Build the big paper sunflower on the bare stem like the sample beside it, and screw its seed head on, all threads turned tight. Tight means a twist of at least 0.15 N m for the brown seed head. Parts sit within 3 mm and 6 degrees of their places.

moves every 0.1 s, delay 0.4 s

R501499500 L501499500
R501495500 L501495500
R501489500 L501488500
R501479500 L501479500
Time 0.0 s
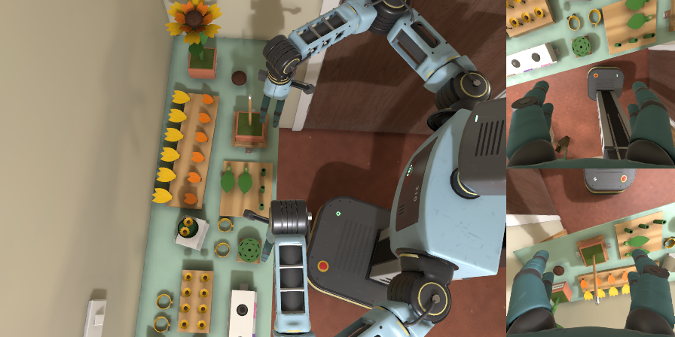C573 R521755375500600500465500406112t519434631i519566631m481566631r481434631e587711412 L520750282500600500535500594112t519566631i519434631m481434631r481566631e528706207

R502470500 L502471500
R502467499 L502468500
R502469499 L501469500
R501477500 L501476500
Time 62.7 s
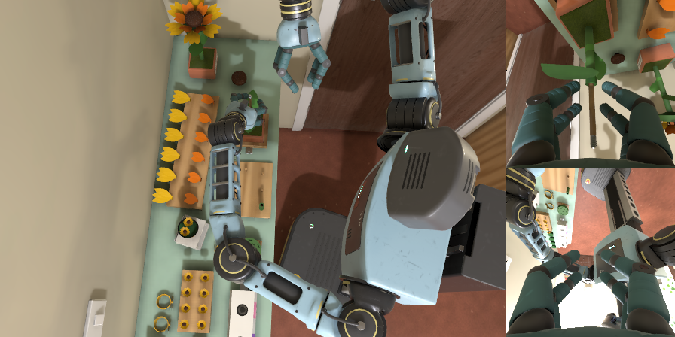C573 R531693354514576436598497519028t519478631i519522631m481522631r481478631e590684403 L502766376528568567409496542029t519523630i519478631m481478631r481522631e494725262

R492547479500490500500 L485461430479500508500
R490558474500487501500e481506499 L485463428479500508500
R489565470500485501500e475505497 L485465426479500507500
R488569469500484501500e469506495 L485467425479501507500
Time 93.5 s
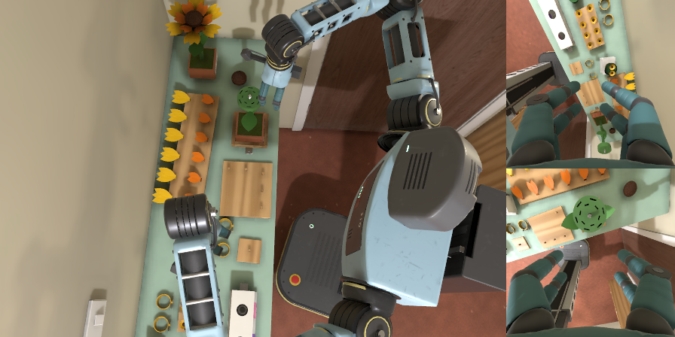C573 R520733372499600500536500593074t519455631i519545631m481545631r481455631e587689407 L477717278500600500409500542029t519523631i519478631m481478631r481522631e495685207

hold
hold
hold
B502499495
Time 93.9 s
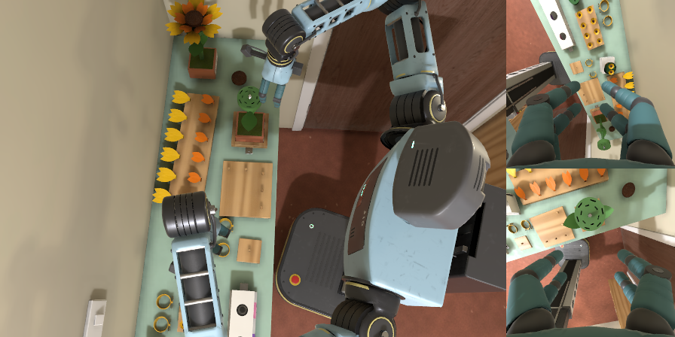C573 R520731372499600500536500593074t519455631i519545631m481545631r481455631e587687407 L477714278500600500409500542029t519523631i519478631m481478631r481522631e495683207

B507498484
B514496470
R500500502 B520494456
B525491444
B529490434
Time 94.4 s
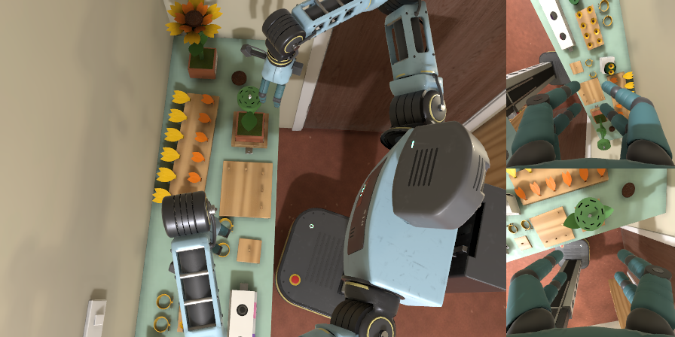C573 R520730373499600501537500593074t519455631i519545631m481545631r481455631e589687408 L477714279500600500410499543029t519523631i519478631m481478631r481522631e493683210

B532488427
B534488423
B534487423
B533488425
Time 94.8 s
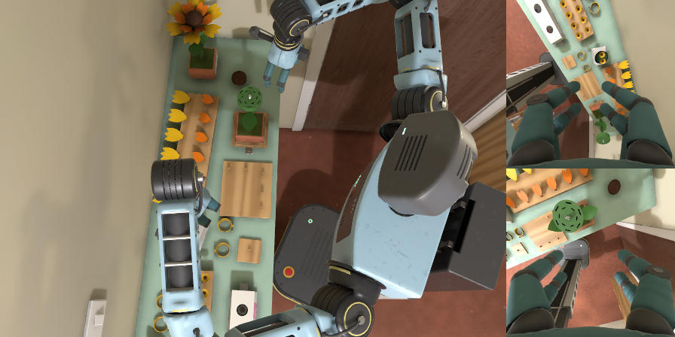C573 R526730388499600501549500587074t519455631i519545631m481545631r481455631e600687413 L470714300500600501416500555029t519523631i519478631m481478631r481522631e475683232

B531489430
B527491438
L502499498500500500500 B522492449
R501499497 B517494462
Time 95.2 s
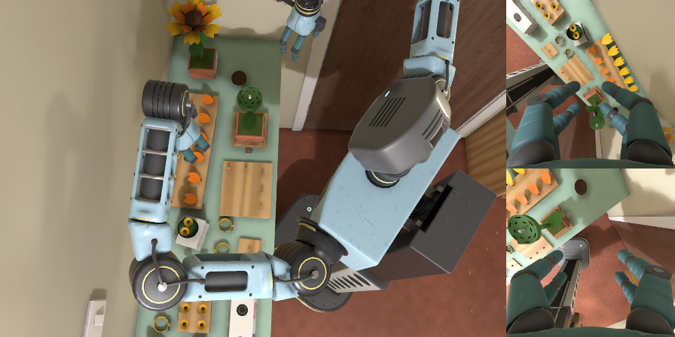C573 R540730410499600501567500574074t519455631i519545631m481545631r481455631e619687418 L467714337500600500430500572029t519523631i519478631m481478631r481522631e457683269

B511497476
hold
hold
hold
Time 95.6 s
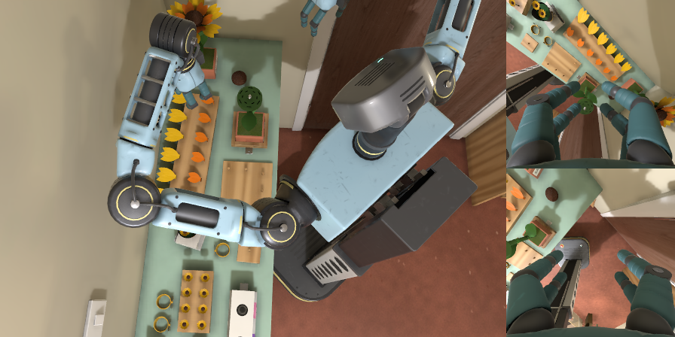C573 R556731425499600501579500561074t519455631i519545631m481545631r481455631e632687419 L470714367500600500444500583029t519523631i519478631m481478631r481522631e449683296

hold
hold
hold
hold
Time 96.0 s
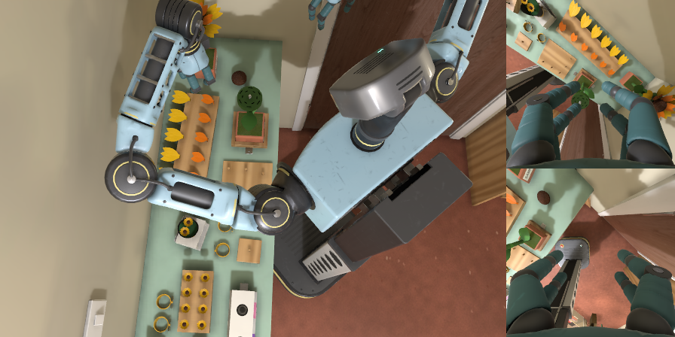C573 R557730426499600501580500560074t519455631i519545631m481545631r481455631e633687419 L471714369500600500446500584029t519523631i519478631m481478631r481522631e448683299

hold
hold
L505504503502500497500t500506500i500493500m500493501r500507500
L511509510505501493500t500508500i500491500m500491501r500508500
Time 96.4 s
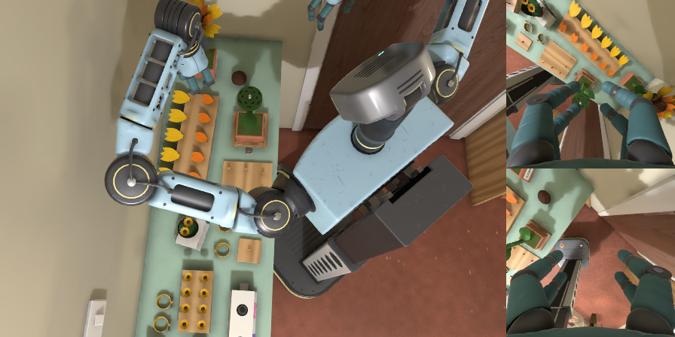C573 R557731426499600501580500560074t519455631i519545631m481545631r481455631e633687419 L471714369500600500446500584029t519523631i519478631m481478631r481522631e448683300

L521510522511502488500m500492500
L530506531517502483500r500504500
L539498539523503478500
L546489543527504473500
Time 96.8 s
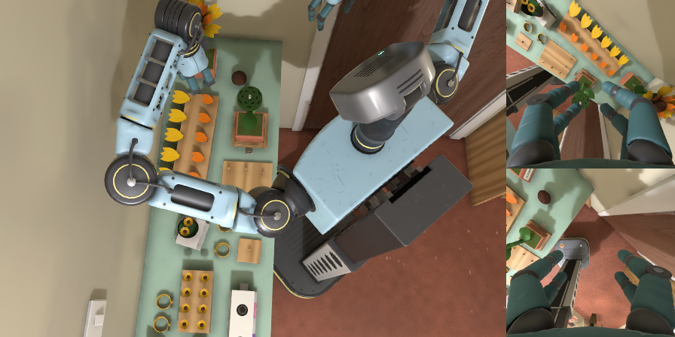C573 R557730426499600501580500560074t519455631i519545631m481545631r481455631e633687419 L471715369501600501446500584035t519526632i519475631m481476631r481525631e448684300

L551479543529504470500
L552470541530505468500
L551460536529505467500
L548453531529506466500
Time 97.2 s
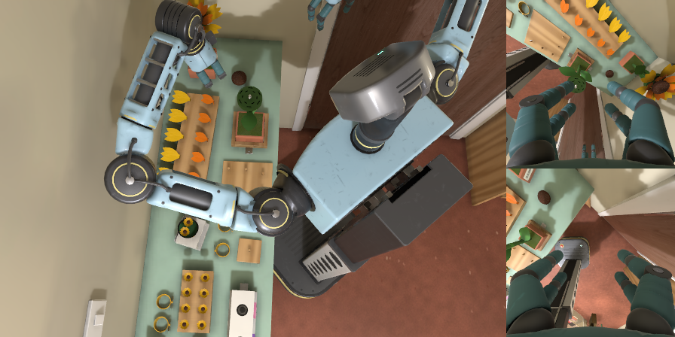C573 R557731426499600501580500560074t519455631i519545631m481545631r481455631e633687419 L482717380521596519448495585045t519531631i519469631m481470631r481530631e446689301

L545445523528506465500e498522506
L541439516528507464500
L535434507527507463500
L529431500526508462500
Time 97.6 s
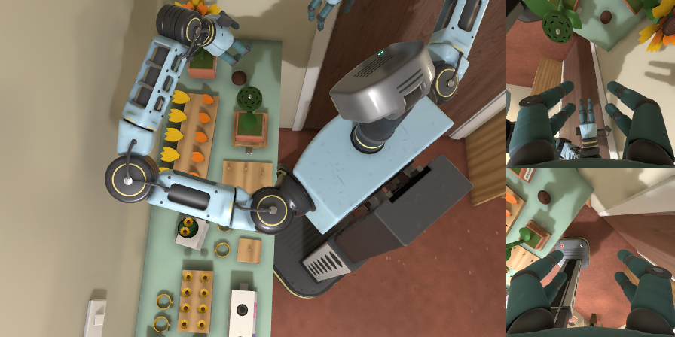C573 R557731426499600501580500560074t519455631i519545631m481545631r481455631e633687419 L500707394553573543449486585046t519531631i519469631m481469631r481530631e445696304

L521429493525509461500
L514428489524509460500
L503429485523508459500
L493432484521506458500
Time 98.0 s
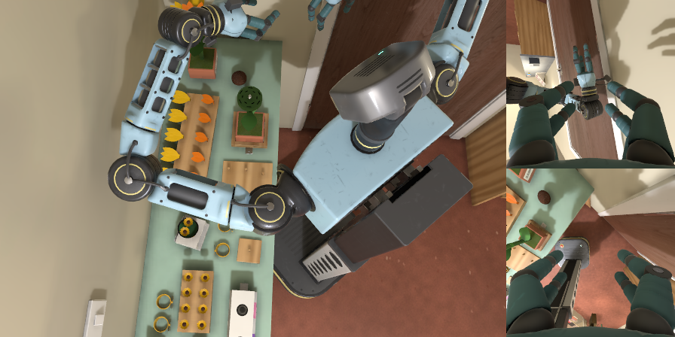C573 R557731426499600501580500560074t519455631i519545631m481545631r481455631e633687419 L514686400579531553450482584046t519531631i519469631m481469631r481530631e445704307

L480439487517502459500
L471449493513498460500
L461462503507493462500
L453473514502488464500
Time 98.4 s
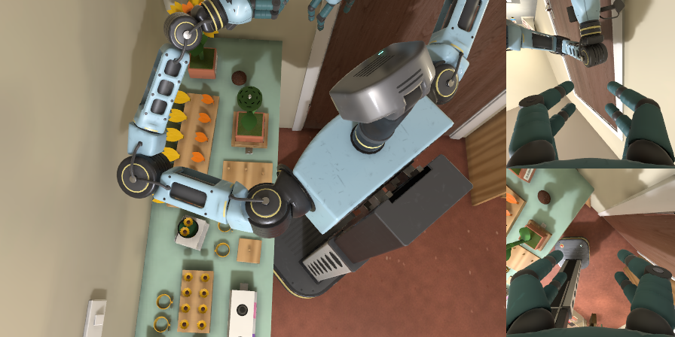C573 R557731426499600501580500560074t519455631i519545631m481545631r481455631e633687419 L518662396586481547450482585046t519531631i519469631m481469631r481530631e448718313

L444485523496483465500
L439495529492479466500
L438508531488478468500
L440519532485479471500
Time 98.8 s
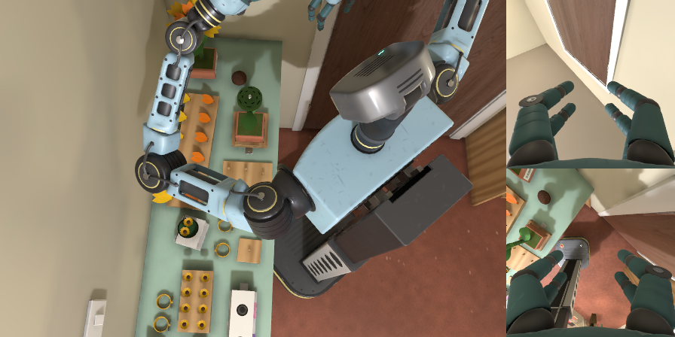C573 R557731426499600501580500560074t519455631i519545631m481545631r481455631e633687419 L508645396567441544442495582046t519531631i519469631m481469631r481530631e454730318

L447532533480481475500
L455544535475484479500
L464554534471488483500
L471562533468491486500
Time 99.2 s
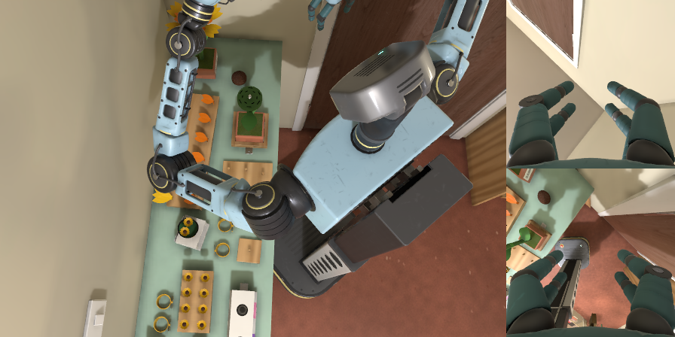C573 R557731426499600501580500560074t519455631i519545631m481545631r481455631e633687419 L488643406531428562430527566046t519531631i519469631m481469631r481530631e457736318

L478568528466493489500
L483571524465495491500
L487574517464496493500
L490575512464497494500
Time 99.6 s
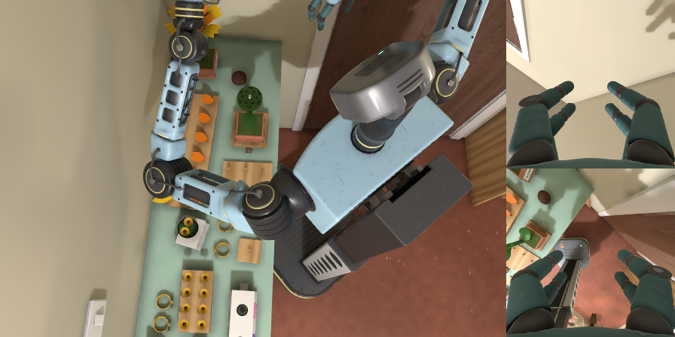C573 R557731426499600501580500560074t519455631i519545631m481545631r481455631e633687419 L474658419504444583430558542046t519531631i519469631m481469631r481530631e452731312

L492576505463497494500
L493576499463498494500e494470493
L495576492463498494500e495472493
L495575486463498495500e497479496
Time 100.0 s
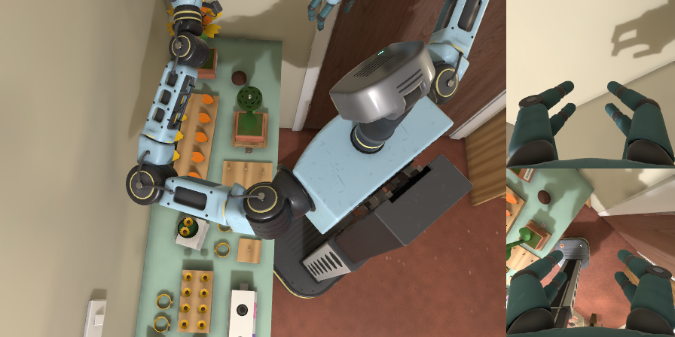C573 R557731426499600501580500560074t519455631i519545631m481545631r481455631e633687419 L468682428495480598435575512046t519531631i519469631m481469631r481530631e446721306

L495574479463497495500e498484497
L495572474462497495500
L495569468462497496500
L495566462462496496500
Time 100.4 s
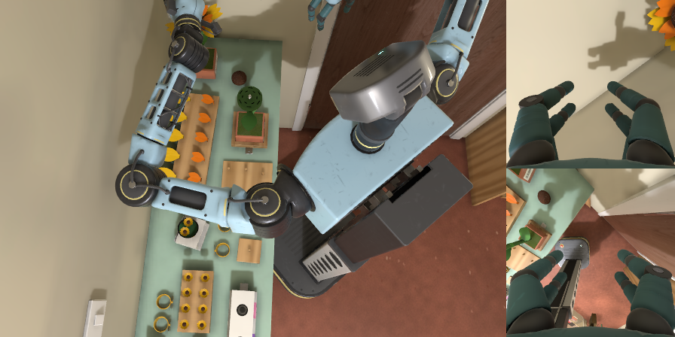C573 R557731426499600501580500560074t519455631i519545631m481545631r481455631e633687419 L465709428492521597440577479046t519531631i519469631m481469631r481530631e445712303

L494563457462495496500
L493560453463494496500
L492556451464494497500
L491553453467493497500
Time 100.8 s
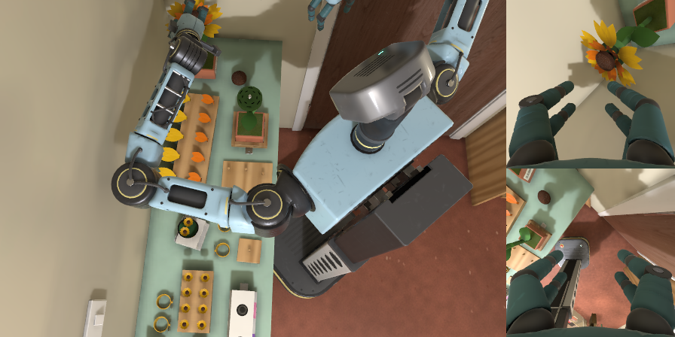C573 R557731426499600501580500560074t519455631i519545631m481545631r481455631e633687419 L463734419490559580444563446046t519531631i519469631m481469631r481530631e444710303

L490550461472492496500e502504508
L489550472478492496500
L485556481482490495500
L480563486485487494500
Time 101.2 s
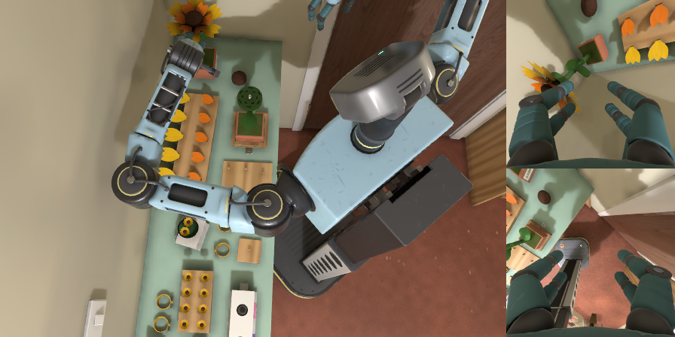C573 R557731426499600501580500560074t519455631i519545631m481545631r481455631e633687419 L460754403489587549450537422046t519531631i519469631m481469631r481530631e444710303

L477568489486485495500
L475567491487483496500
L477560492489484497500
L481551493491486498500
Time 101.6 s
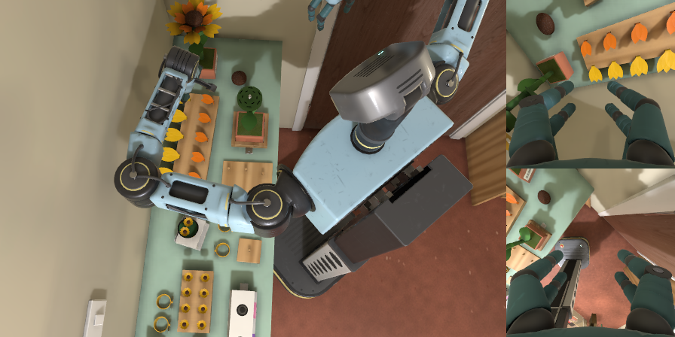C573 R557730426499600501580500560074t519455631i519545631m481545631r481455631e633687419 L456772394490597524460518410046t519531631i519469631m481469631r481530631e446714307

L486537494494490499500e509512517
L491526496496493500500e508509513
L495514498
L498507498499497501500
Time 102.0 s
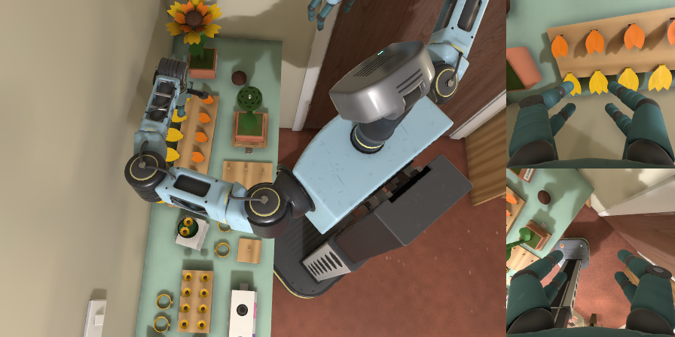C573 R557731426499600501580500560074t519455631i519545631m481545631r481455631e633687419 L448794391492599507478505403046t519531631i519469631m481469631r481530631e449723313

hold
hold
L500500499500500500500
hold
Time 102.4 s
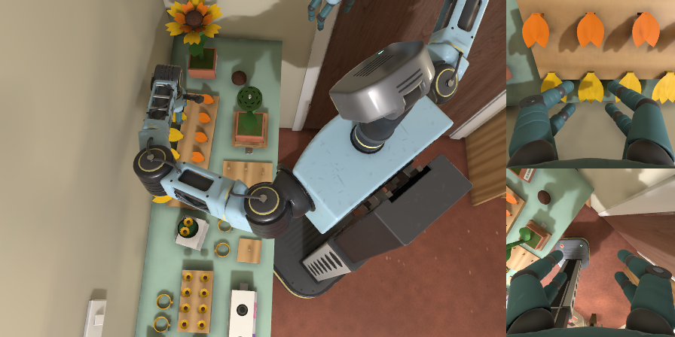C573 R557730426499600501580500560074t519455631i519545631m481545631r481455631e633687419 L444803390493600501486500401046t519531631i519469631m481469631r481530631e451725316

hold
hold
hold
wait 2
L500499499
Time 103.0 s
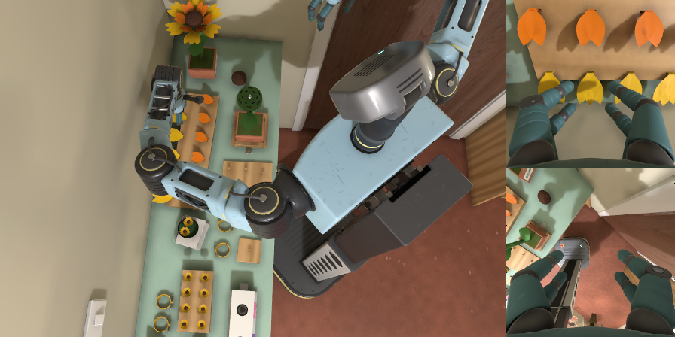C573 R557731426499600501580500560074t519455631i519545631m481545631r481455631e633687419 L444803390492600501486500401046t519531631i519469631m481469631r481530631e451725316

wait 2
L500505499
L500510499
L500514499
L500513499
L500510499
hold
L500502499500500500500
hold
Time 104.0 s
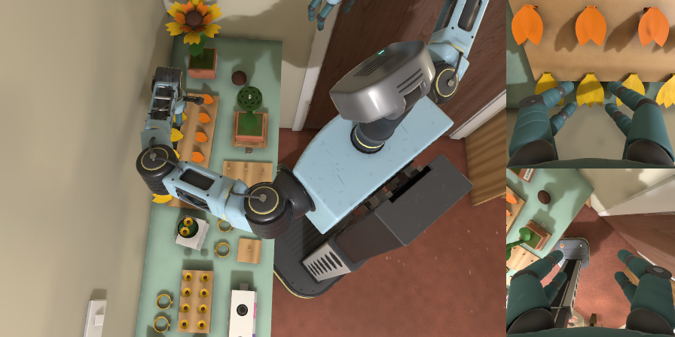C573 R557731426499600501580500560074t519455631i519545631m481545631r481455631e633687419 L444807390492600501486500401046t519531631i519469631m481469631r481530631e452727317

hold
hold
hold
hold
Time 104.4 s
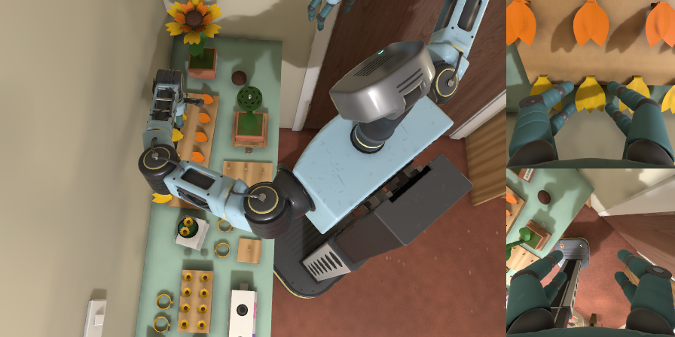C573 R557731426499600501580500560074t519455631i519545631m481545631r481455631e633687419 L444809390492600501486500401046t519531631i519469631m481469631r481530631e453728317

hold
Lt500494500i500505500m500505500r500495500
hold
Li500505500
Lt500497499i500504499m500503499r500497499
L500496499t500500499i500502500m500502500r500498500
L500490499i500501500m500502500
L500482499500501500500t500501500m500502500
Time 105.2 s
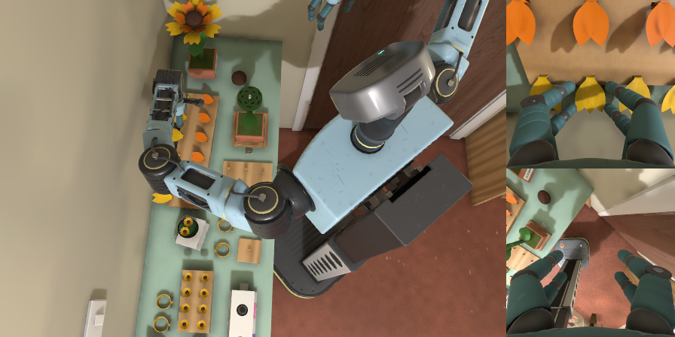C573 R557731426499600501580500560074t519455631i519545631m481545631r481455631e633687419 L444809390492600501486500401037t519526632i519473631m481473631r481527631e453728317

L501474500500502500500m500503500r500498500
L505466501500509500500
L512457503500519500500
L521450505500532500500m500503500r500497499e493476497
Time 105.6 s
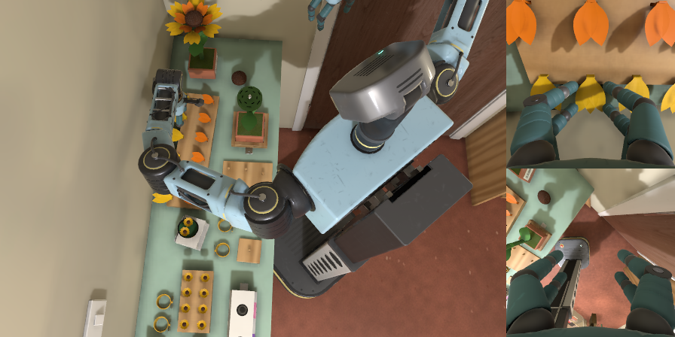C573 R557731426499600501580500560074t519455631i519545631m481545631r481455631e633687419 L444807390492600501486500401034t519525631i519475631m481473631r481526631e452727317

L528446506500543500500
L533445506499551499500
L537446505499556499500
L540448503499557499500r500497500
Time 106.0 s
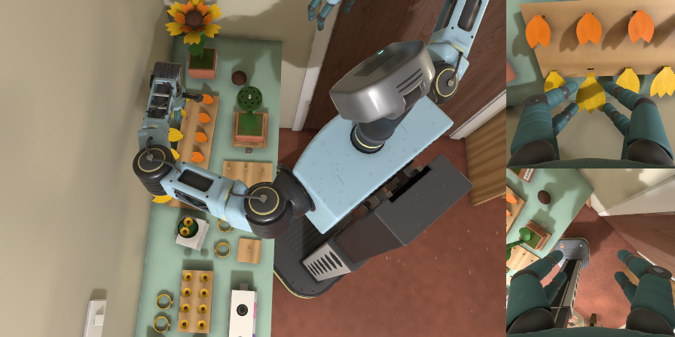C573 R557731426499600501580500560074t519455631i519545631m481545631r481455631e633687419 L446796391492600502474500404034t519525631i519475631m481474631r481526631e450721315

L543450501500558500500e500480505
L545451499500557499500m500503500e501480506
L546452497500558499500m500504499e501480507
L548455494499558499500r500497499e503483507
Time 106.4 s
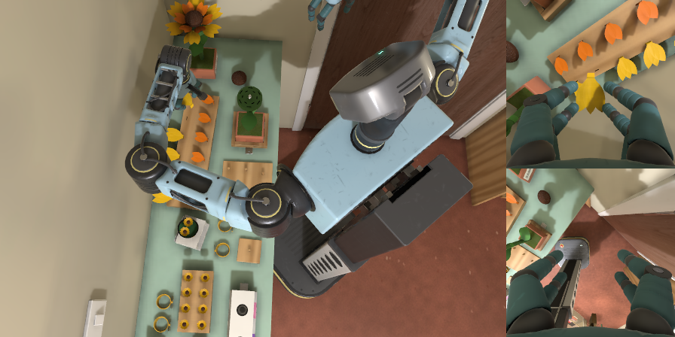C573 R557731426499600501580500560074t519455631i519545631m481545631r481455631e633687419 L457778393495600505426500433034t519525631i519475631m481474631r481526631e448714314

L549457491499558500500e504482508
L549460489499559500500
L549463486499559500500
L548467483499560499500r500496499
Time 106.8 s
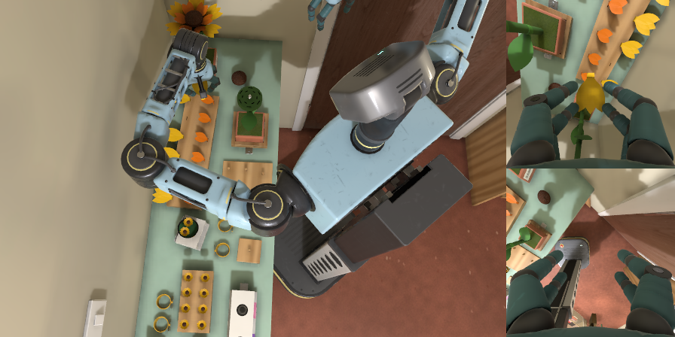C573 R557730426499600501580500560074t519455631i519545631m481545631r481455631e633687419 L471762393499600508400500492034t519525631i519475631m481475632r481526631e448707315

L547472480499561499500
L544476478499562499500m500503499e506494511
L542481477500562499500e505494509
L538486476500562499500e505496509
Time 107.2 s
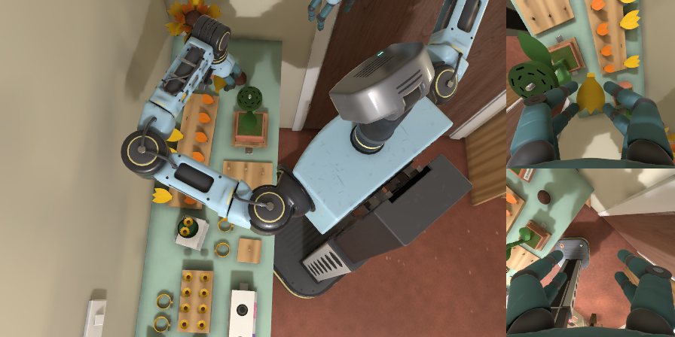C573 R557731426499600501580500560074t519455631i519545631m481545631r481455631e633688419 L487749389503600506417499555034t519525631i519475631m481475631r481526631e450702319

L535492474500562500500e505500509
L530497475500559500500e505503509
L526503476499553500500e504505508
L520508479499544500500
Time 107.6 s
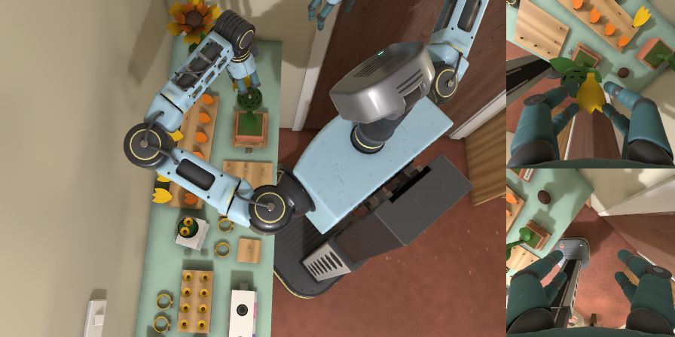C573 R557731426499600501580500560074t519455631i519545631m481545631r481455631e633687419 L502741382506600502472500596034t519525631i519475631m481475631r481525631e452700322

L515514483499532499500
L510516488500521499500
L505515493
L502512496
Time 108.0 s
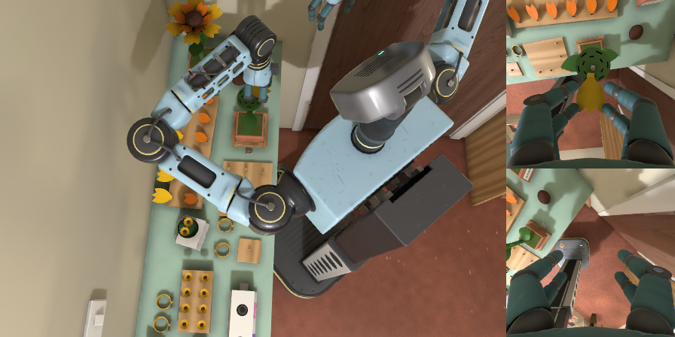C573 R557731426499600501580500560074t519455631i519545631m481545631r481455631e633687419 L512741374505600498537500593034t519525631i519475631m481475631r481525631e454701324

L500507498500501500500r500496500
hold
hold
hold
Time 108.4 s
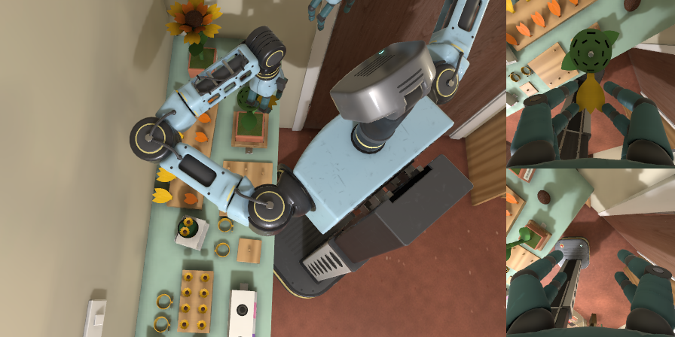C573 R557731426499600501580500560074t519455631i519545631m481545631r481455631e633687419 L515746370505600496558500581034t519525631i519475631m481475631r481525631e453704325

L500500498
hold
hold
hold
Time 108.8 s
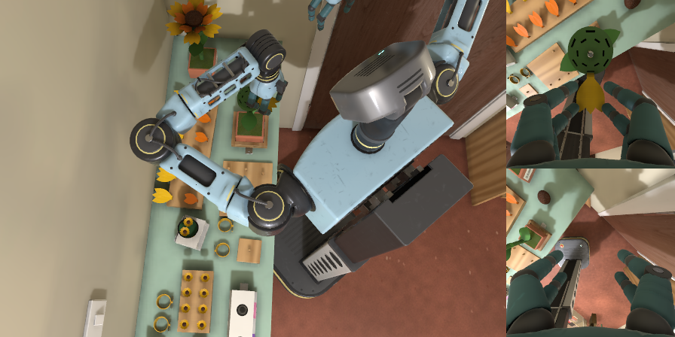C573 R557731426499600501580500560074t519455631i519545631m481545631r481455631e633687419 L515747370505600496559500581034t519525631i519475631m481475631r481525632e453705325

L500500499r500497499
hold
L499501499
L500502499
L500504499r500497499
L500505499
L500507498501499500500
L500508498502499501500
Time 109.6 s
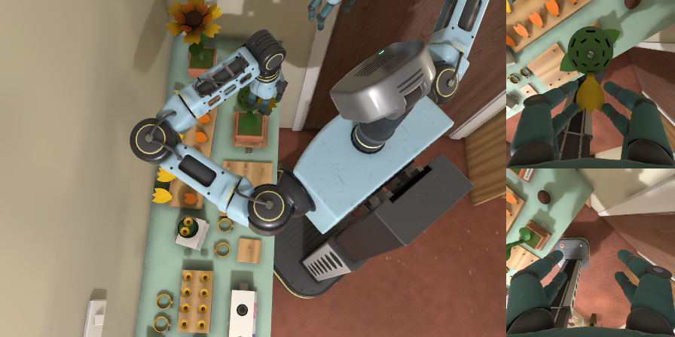C573 R557731426499600501580500560074t519455631i519545631m481545631r481455631e633687419 L515747370505600496558500581034t519525631i519475631m481475631r481525631e453705325

L500508498
L500506498
L500504498m500503500
hold
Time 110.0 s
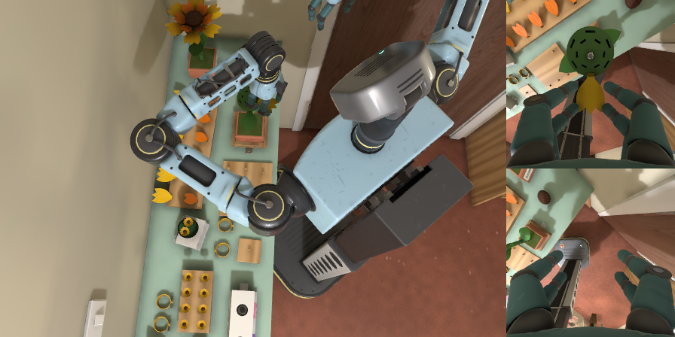C573 R557731426499600501580500560074t519455631i519545631m481545631r481455631e633687419 L515749370505600496558500581034t519525631i519475631m481475631r481525631e453706324

L500501499
Lr500497499
Lm500503499
hold
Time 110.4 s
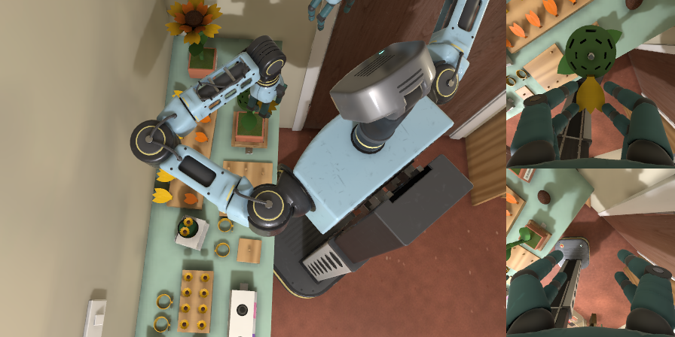C573 R557731426499600501580500560074t519455631i519545631m481545631r481455631e633687419 L515751370504600498558499582034t519525631i519475631m481475631r481525631e453707324

hold
hold
hold
Lt500503500i500497500m500499499r500501499
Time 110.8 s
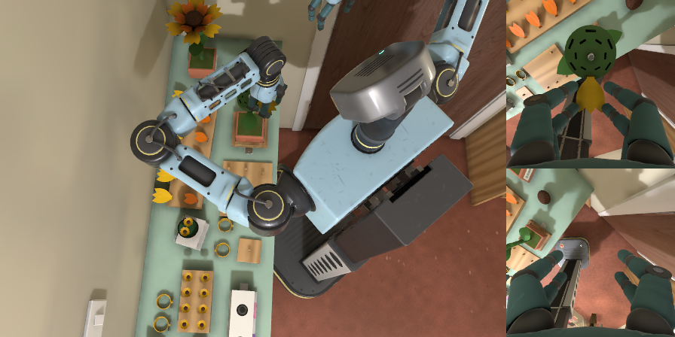C573 R557731426499600501580500560074t519455631i519545631m481545631r481455631e633687419 L515752370504600498558499582034t519525631i519475631m481475631r481525631e453707324

Lr500502500
Li500497500m500498500r500502500
Lr500502500
L500495498m500498500
L500487498r500502500
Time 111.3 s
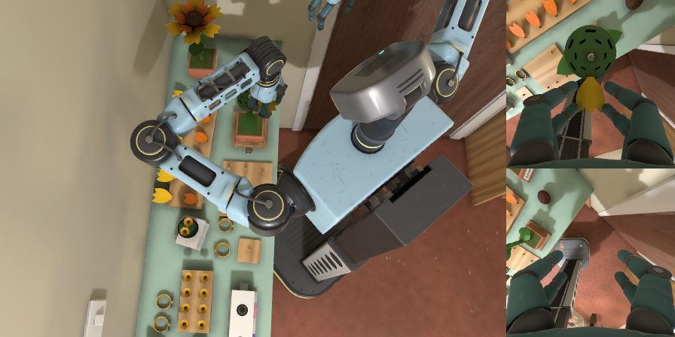C573 R557731426499600501580500560074t519455631i519545631m481545631r481455631e633687419 L515752370504600498558499582038t519527631i519473631m481474631r481526630e453707324

L499480500501498500500m500499500
L496477503500496500500
L491480508500489500500
L483485515500479500500
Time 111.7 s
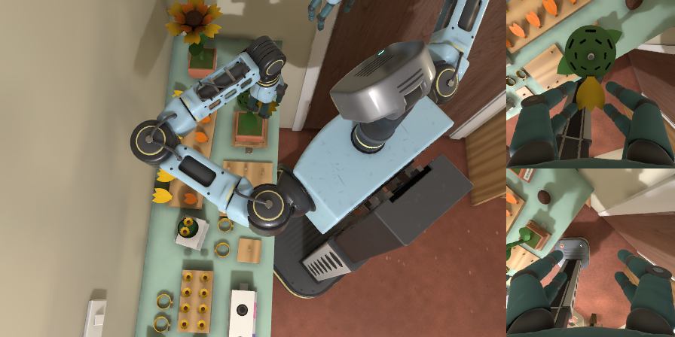C573 R557731426499600501580500560074t519455631i519545631m481545631r481455631e633687419 L515750370504600498558499582040t519528631i519472631m481472631r481528630e453706324

L475492522500468500500e498493496
L468499527500457500500e496495493
L463506529500449500500e496498493
L459511530500445500500e497501495
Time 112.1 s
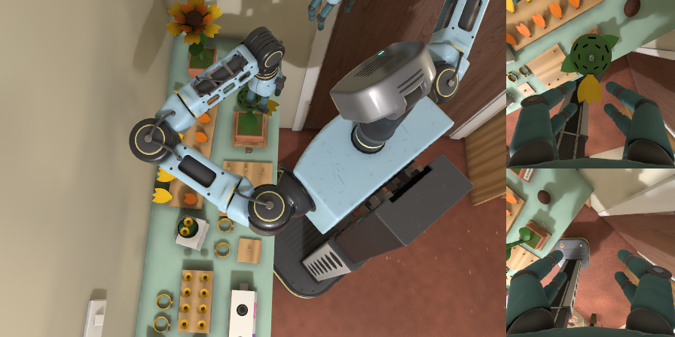C573 R557731426499600501580500560074t519455631i519545631m481545631r481455631e633687419 L512744373505600498549499587040t519528631i519472631m481472631r481529630e453703324

L457516528501443500500
L455520526501443500500
L454525521501443500500
L454529518501444500500
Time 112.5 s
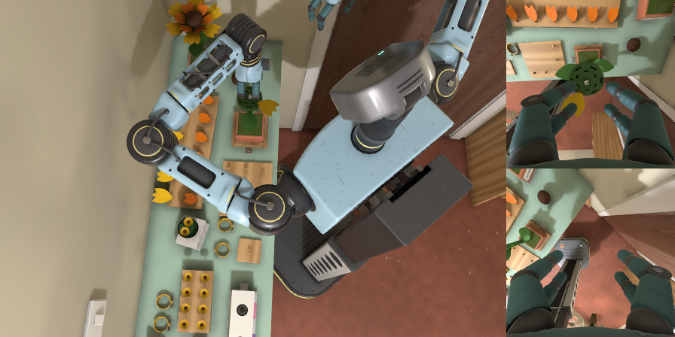C573 R557731426499600501580500560074t519455631i519545631m481545631r481455631e633687419 L501744383506600500498500600040t519528631i519472631m481472631r481529630e452702322

L454533513500444501500
L455535509500444501500e496512492
L456538503501444501500e495512489
L458540498501444501500e494512486
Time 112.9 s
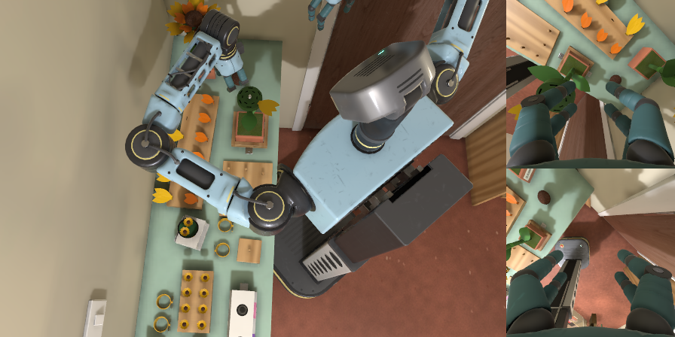C573 R557731426499600501580500560074t519455631i519545631m481545631r481455631e633687419 L486752391505600504437500578040t519528631i519472631m481472631r481529630e451706320

L459541492501444501500
L461541487501444500500
L464542483501445500500
L467542479501445500500
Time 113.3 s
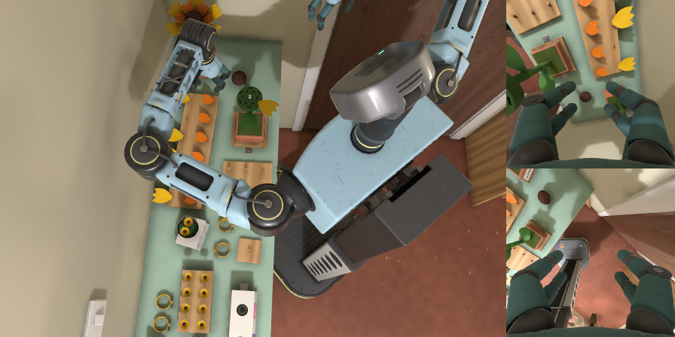C573 R557731426499600501580500560074t519455631i519545631m481545631r481455631e633687419 L471764394501600506403500525040t519528631i519472631m481472631r481529631e449710317

L470542476500445501500
L472541473500445501500
L474539471500446501500e497512480
L476537470501448501500
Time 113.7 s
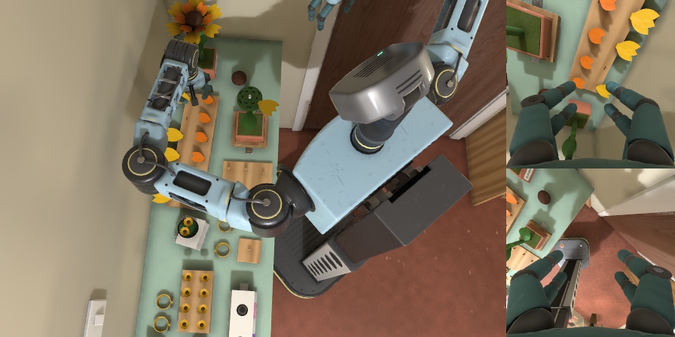C573 R557730426499600501580500560074t519455631i519545631m481545631r481455631e633688419 L459778390498600506407500462040t519528631i519472631m481472631r481529630e447716311

L479534472501454501500
L481531474501461501500
L484525479500471500500
L487519484500481500500
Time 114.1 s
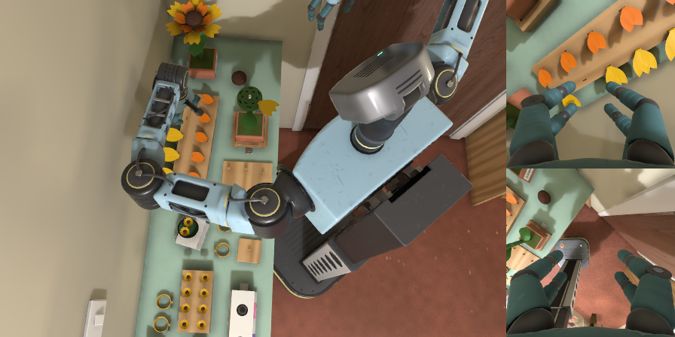C573 R557730426499600501580500560074t519455631i519545631m481545631r481455631e633687419 L449792381494600503447500415040t519528631i519472631m481472631r481529630e446720305

L490513490500489500500
hold
L498503498
hold
